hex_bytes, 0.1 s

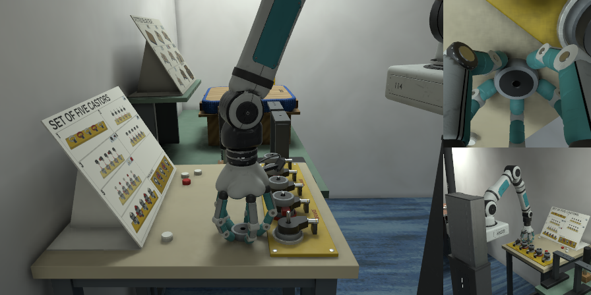R 31 384 635, 0 100 0, -35 0 -94, 46, tips 0 -31 146, 29 -9 146, 18 24 146, -19 25 146, -30 -10 147. Base. Camera 399, -1 31 95, 100 4 0

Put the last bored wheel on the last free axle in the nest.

8048057F4800800800CFC80080080080080080080780580F800800800800800800800800800
